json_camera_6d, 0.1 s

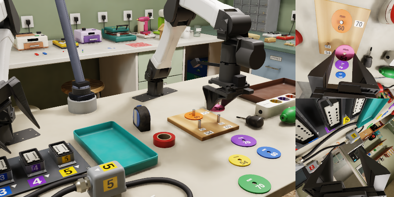R -272 82 693, 76 63 -16, 62 -63 46, 75. L 206 19 968, 0 94 35, 87 -17 47, 53. Camera 422, 0 -94 -34
{"right": {"position": [-0.272, 0.082, 0.693], "rotation": [-0.189, 0.454, 0.871, 0.623, -0.630, 0.463], "gripper": 0.075}, "left": {"position": [0.206, 0.019, 0.968], "rotation": [-0.501, -0.303, 0.811, 0.865, -0.173, 0.470], "gripper": 0.053}}

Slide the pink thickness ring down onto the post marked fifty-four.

{"right": {"position": [-0.272, 0.082, 0.693], "rotation": [-0.189, 0.454, 0.871, 0.623, -0.630, 0.463], "gripper": 0.075}, "left": {"position": [0.175, 0.022, 0.952], "rotation": [-0.437, -0.309, 0.845, 0.900, -0.151, 0.410], "gripper": 0.049}}
